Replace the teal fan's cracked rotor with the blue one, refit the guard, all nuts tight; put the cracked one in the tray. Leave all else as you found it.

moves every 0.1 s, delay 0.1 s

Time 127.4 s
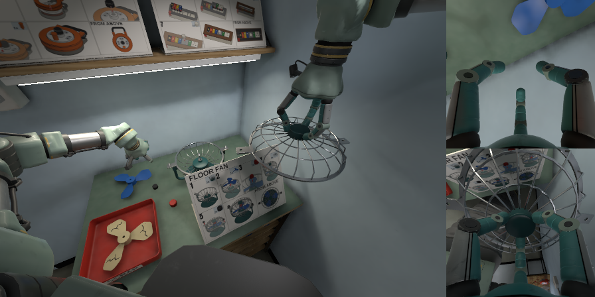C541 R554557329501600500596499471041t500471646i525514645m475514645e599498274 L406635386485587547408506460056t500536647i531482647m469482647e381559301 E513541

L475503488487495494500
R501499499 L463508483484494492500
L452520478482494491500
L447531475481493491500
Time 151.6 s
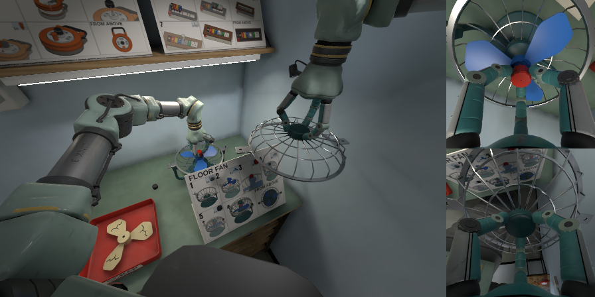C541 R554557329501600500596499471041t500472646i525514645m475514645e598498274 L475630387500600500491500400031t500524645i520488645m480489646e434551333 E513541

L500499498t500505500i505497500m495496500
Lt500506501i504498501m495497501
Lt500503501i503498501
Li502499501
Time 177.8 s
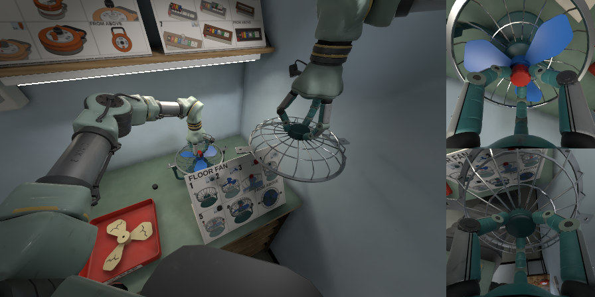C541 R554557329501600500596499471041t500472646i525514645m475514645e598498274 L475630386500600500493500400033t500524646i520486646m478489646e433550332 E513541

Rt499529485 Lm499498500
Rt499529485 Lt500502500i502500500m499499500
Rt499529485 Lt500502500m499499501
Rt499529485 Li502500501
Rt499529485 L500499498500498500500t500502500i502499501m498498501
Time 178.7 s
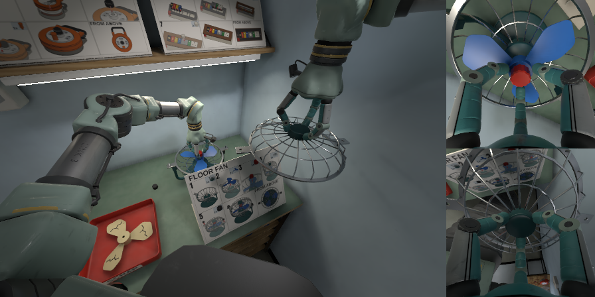C541 R554557329501600500596499471041t500472646i525514645m475514645e598498274 L475631386500600500515500401043t500530647i525485647m475485647e433550332 E513541

Rt499529485 L500499498500470500500t500495500m505503500
Rt499529485 L500499498500484500500t500495500i495503500
Rt499529485 L500498498500495500500t500495500i496502500m504503500
Rt499529485 L500498498500501500500t500495498i493504497m506504497
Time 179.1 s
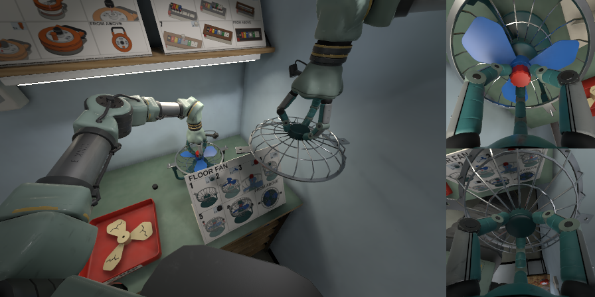C541 R554557329501600500596499471041t500472646i525514645m475514645e598498274 L475631386500600500539500408032t500524647i521488647m479488647e433551332 E513541

Rt499529485 L500498498500503500500t500485493i480512489m520511489
Rt499529485 L500498498500505500500t500479489i473516482m527515482
Rt499529485 L501498498500510500500t500481491i474515484m525514485
Rt499529485 L501497498500516500500t500478489i471516481m527516482
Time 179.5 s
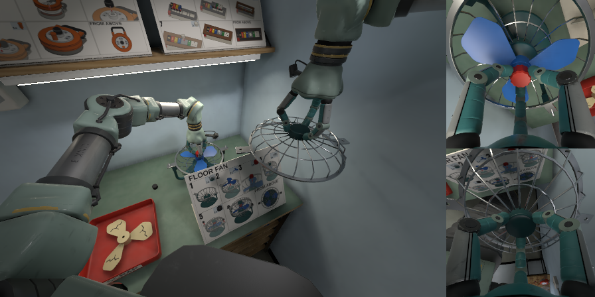C541 R554557329501600500596499471041t500472646i525514645m475514645e598498273 L475631386500600500534500406027t500522645i519489646m482489645e433551332 E513541

Rt499529485 L501497498501520500500t500475487i469518478m530517479
Rt499529485 L500497498501521500500t500481491i476515485m525513485
Rt499529485 L500496497500518500500t500494497i492506496m510504496
Rt499529485 L499496498500513500500t500501500i503501500m501498500
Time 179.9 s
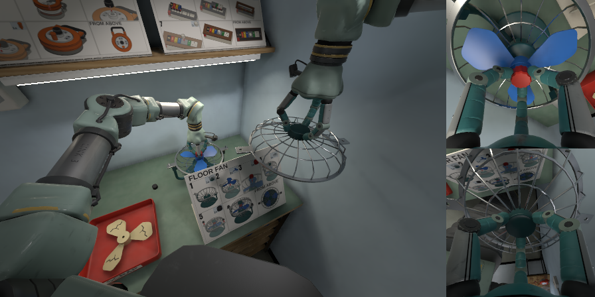C541 R554557329501600500596499471041t500472646i525514645m475514645e598498273 L475631386500600500514500401027t500521645i516487645m479492646e433551332 E513541

Rt499529485 Lt500503500i505501500m500496500
Rt499529485 Lt500504500i505501500m499496500
Rt499529485 Lt500503500i504500500m499497500
Rt499529485
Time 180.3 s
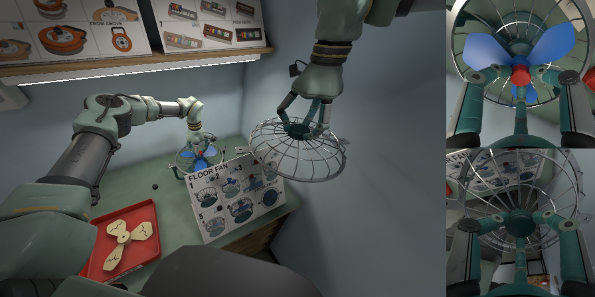C541 R554557329501600500596499471041t500472646i525514645m475514645e598498274 L475630387500600500508500400034t500525646i521487646m478489646e433550332 E513541

Rt499529485 L501499498t500502500i503499500m498498500
Rt499529485 Lm498498500
Rt499529485m537477473 Lt500502501i502499501
Rt499529485 Lm498499501
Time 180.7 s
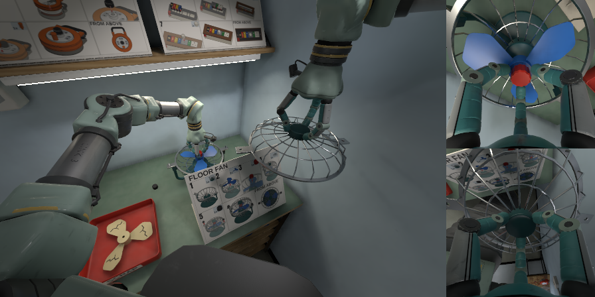C541 R554557329501600500596499471041t500472646i525514645m475514645e598498274 L475631386500600500508500400039t500528646i524486646m476486646e433550332 E513541

Rt499529486m536478474 L500497498
Rt499529485 L500492498t500501500
Rt499529485 L500484498501500500500
Rt499529486 L500471498504500500500
Rt499529486 L498460498508500500500
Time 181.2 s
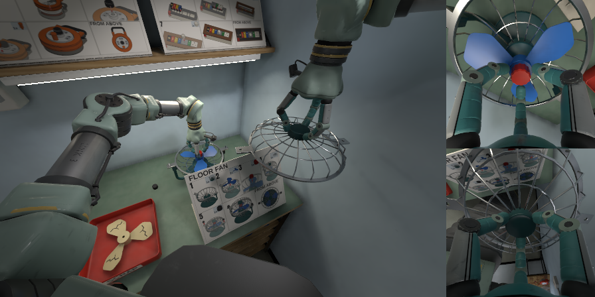C541 R554557329501600500596499471041t500472646i525514645m475514645e598498273 L475628386500600500508500400041t500529646i525485647m475486647e432548332 E513541

Rt499529486 L495452500516500500500
Rt499529486m536478475 L492449504522500499500
Rt499529486i468482480 L486452510527500499500
Rt499528486m535478475 L480457516528500498500
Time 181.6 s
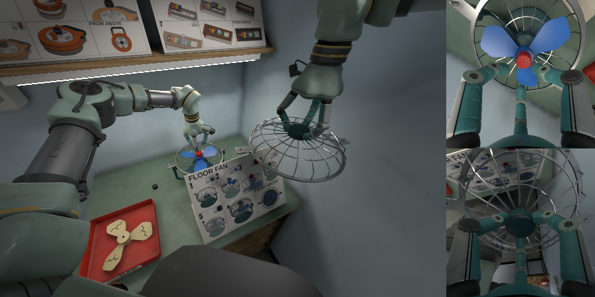C541 R554557329501600500596499471041t500472646i525514645m475514645e598498273 L473614388500598518508517402042t500529646i525485647m475486647e423538327 E513541

Rt499528486m535478476 L474466523529500498500
Rt499528486i469482480 L471475527529500498500
Rt499528486m536478475 L474484524527500498500
Rt499528486 L480489518523501499500
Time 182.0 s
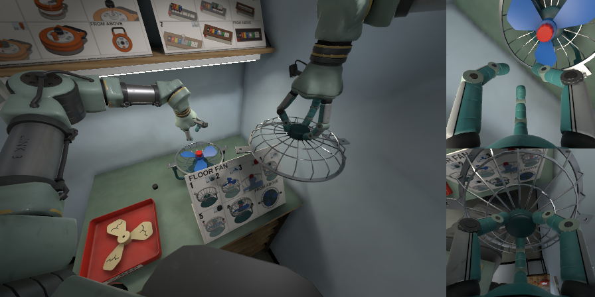C541 R554557329501600500596499471041t500472646i524514645m475514645e598498274 L465604397502588547508547412042t500529646i525485647m475486647e411536322 E513541

Rt499529486i468481480m536478474 L489493509516501499500
Rt499529486
Rt499529486 L499497500
Rt499529486m535478475
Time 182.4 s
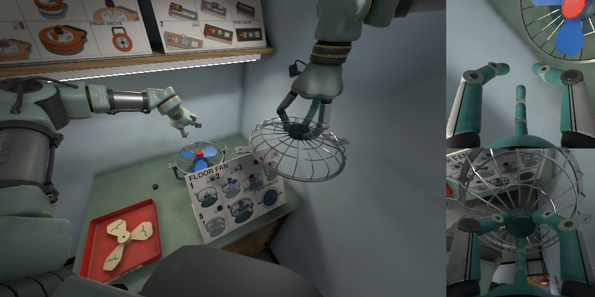C541 R554557329501600500596499471041t500472646i525514645m475514645e599498274 L461602401504579561508561421042t500529646i525485647m475486647e407538320 E513541

Rt499528486m535479476
Rt499528486i469482480
Rt499528486
Rt499528486m536478474 B502498508
Rt499529486m537478474 B504496521
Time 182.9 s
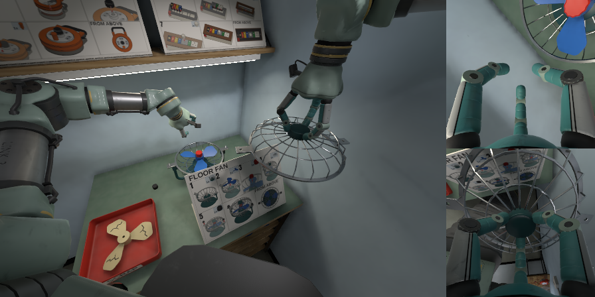C541 R554557329501600500596499471041t500472646i525514645m475514645e598498275 L461602401504579562508561421042t500529646i525485647m475486647e406538319 E513541

Rt499529486i468481480 B507493536
Rt499529486m536478474 B511490549
Rt499528486m535478475 B513488560
Rt499528486 B515487567
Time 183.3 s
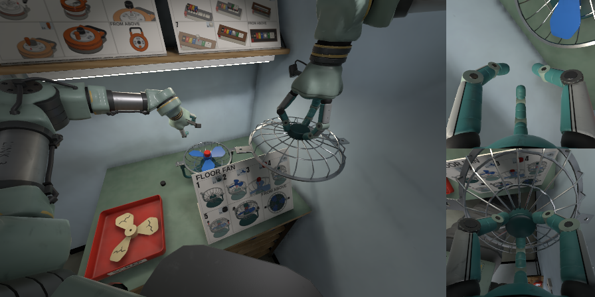C541 R554557330501600500596499471041t500472646i525514645m475514645e598498278 L461601402504579562508561422042t500529646i525485647m475486647e406538319 E513541

Rt499528486i469482480 B516486571
Rt499528486m536478474 B516485573
Rt499529486i468482480m537478474 B515486570
Rt499529486m537477473 B514487564
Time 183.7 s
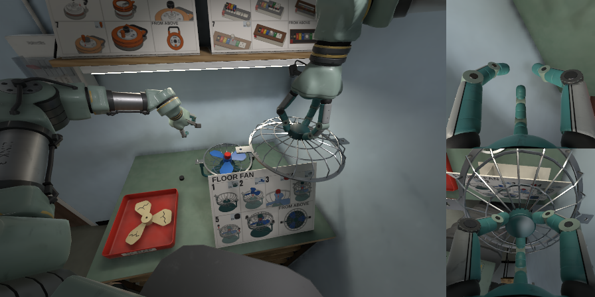C541 R554557329501600500596499471041t500472646i525514645m475514645e598498276 L461602401504579562508561421042t500529646i525485647m475486647e405538317 E513541

Rt499529486m537478474 B512489555
Rt499529486m535478476 B509492544
Rt499528486m535479476 B506494530
Rt499528486i469482480 B503497515
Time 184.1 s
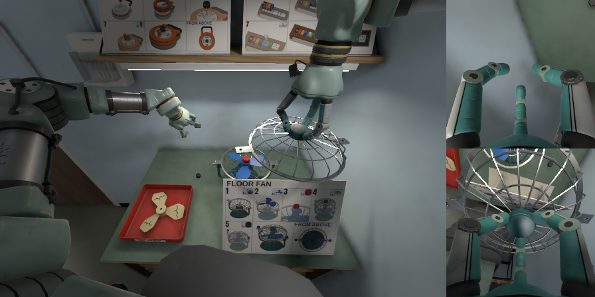C541 R554557329501600500596499471041t500472646i525514645m475514645e598498274 L461602401504579562508561421042t500529646i525485647m475486647e406538318 E513541

Rt499528486m536478475
Rt499528486m537478474
Rt499529486i468481480
Rt499529486
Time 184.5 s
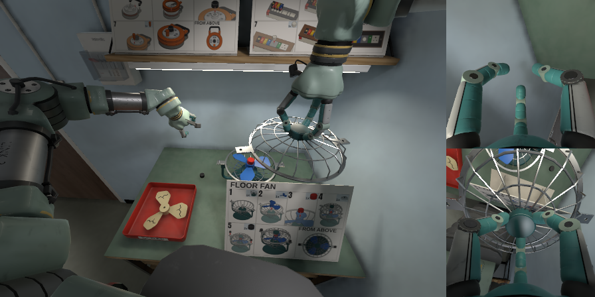C541 R554557329501600500596499471041t500472646i525514645m475514645e598498274 L461601401504579562508561422042t500529646i525485647m475486647e407538320 E513541

Rt499528486m536478475
Rt499528486m535478475
Rt499528486i469482480
Rt499528486m536478474
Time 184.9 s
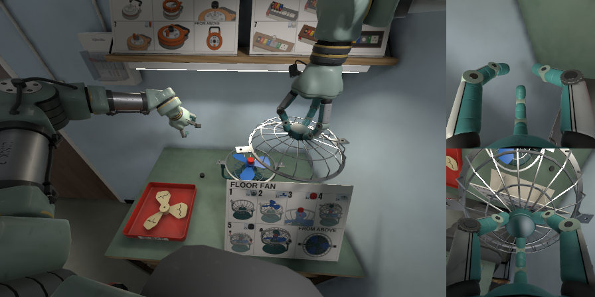C541 R554557329501600500596499471041t500472646i525514645m475514645e598498274 L461602401504579562508561421042t500529646i525485647m475486647e407538320 E513541

Rt499529486i468482480m537477473
Rt499529486
Rt499529486m536478474
Rt499528486m535479476
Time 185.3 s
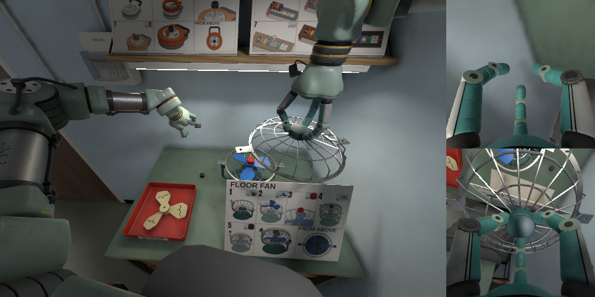C541 R554557329501600500596499471041t500472646i525514645m475514645e598498274 L461602401504579562508561421042t500529646i525485647m475486647e407538320 E513541

Rt499528486
R501499499t499528486m536478475
R500502503t499528486m537478474
R498506509500501500500t499528486m536478474
R496513519500502500500t499528486
R494519529500503500500t499528486
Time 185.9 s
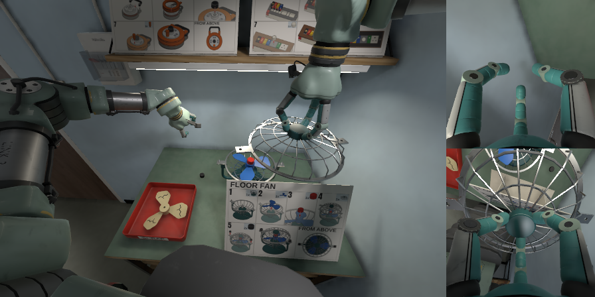C541 R554559331501600500596499471041t500472646i525514645m475514645e597499276 L461601401504579562508561421042t500529646i525485647m475486647e407538320 E513541

R492527538500504500500t499529486i468481480m537478474
R490531544501504500500t499529486
R488535546501504500500t499528486m536478474
R487537545501504500500t499528486m535478475
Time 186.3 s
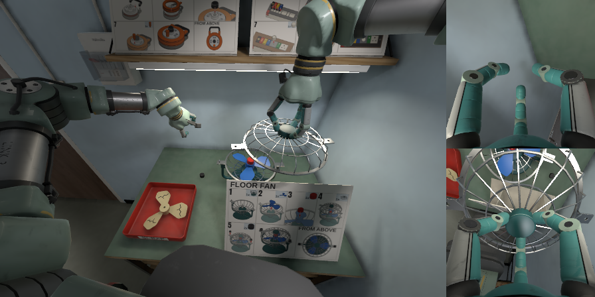C541 R551567343501600499594499467041t500472646i525514645m475515645e590506286 L461602401504579562508561421042t500529646i525485647m475486647e407538320 E513541

R486540543501505500500t499528486i469482480m536478474
R485542541501505501500t499528486m537478473
R484544538501505501500t499529486i468481480
R484546536501504500500t499529486m537477473
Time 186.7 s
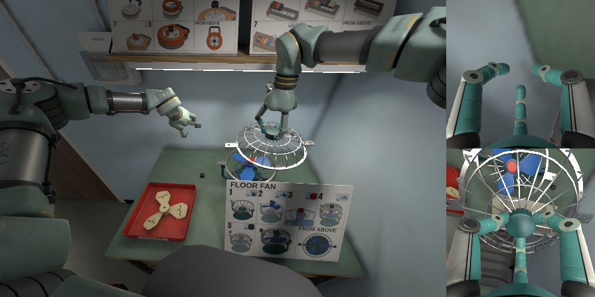C541 R546580358500600499592500462041t500472646i525514645m476514645e580518297 L461602401504579562508561421042t500529646i525485647m475486647e407538319 E513541

R483548533501504500500t499529486i468481479
R483549529501504500500t499529486i468482480m536478475
R485547524501504500500t499528486
R487541519501504500500t499528486
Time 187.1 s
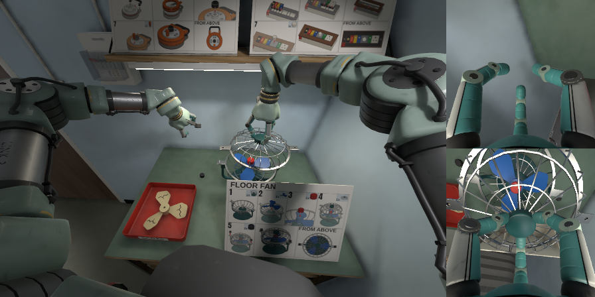C541 R541596369500600500591500458041t500472646i525514645m476515645e570532305 L461602401504579562508561421042t500529646i525485647m475486647e407538319 E513541

R491531512t499528486m536478474
R495520507t499528486
R498510502t499529486m537477473
R500504499t499529486
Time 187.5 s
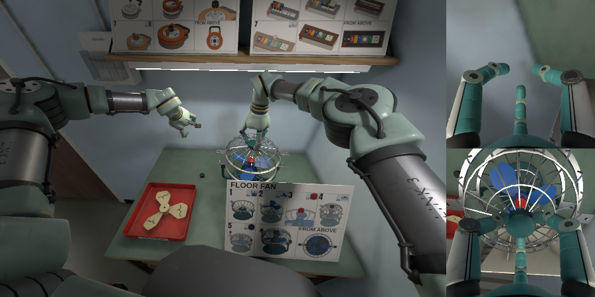C541 R538606374500600500589500455041t500472646i525514645m476514645e564540307 L461602401504579562508561421042t500529646i525485647m475486647e407538319 E513541

Rt499529486m536478474
Rt499528486m535478475
Rt499528486
Rt499528486m536478474
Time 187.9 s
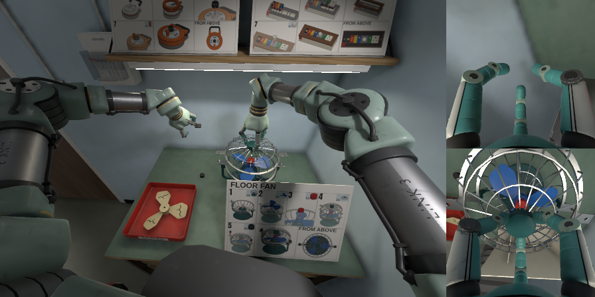C541 R538607374500600500589500455041t500472646i525514645m475514645e564540308 L461602401504579562508561421042t500529646i525485647m475486647e407538319 E513541

Rt499529486m537477473
Rt499529486i468481479
R502498496t499529486m536478474
R503498495t499529486i468482480m535478475
Rt499528486m536478475
R503498495t499528486
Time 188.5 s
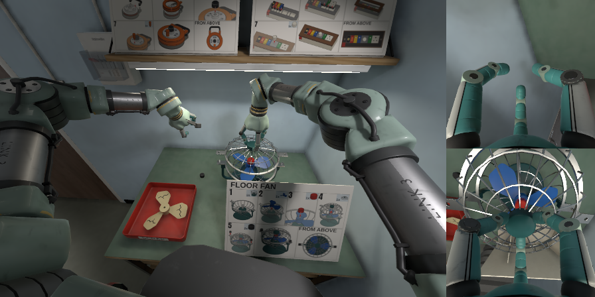C541 R538607374500600500589500455041t500472646i525514645m475514645e565540308 L461602401504579562508561421042t500529646i525485647m475486647e407538319 E513541

Rt499528486
Rt499528486m536478474
Rt499529486
Rt499529486
R501500497t499529486
R502505497t499528486
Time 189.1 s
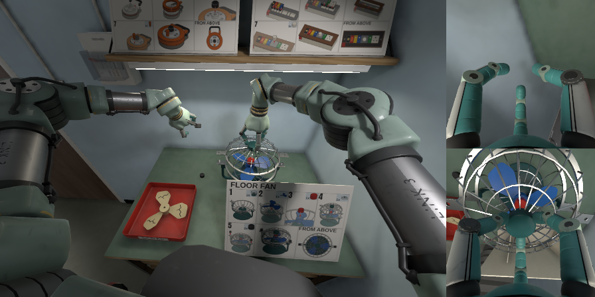C541 R538607374500600500589500455041t500472646i525514645m475514645e565539308 L461602401504579562508561421042t500529646i525485647m475486647e407538319 E513541

R502513496500500501500t499528486m535478475
R502520496t499528486m536478474
R502524496t499529486m537477473
R501521497t499529486i468481479
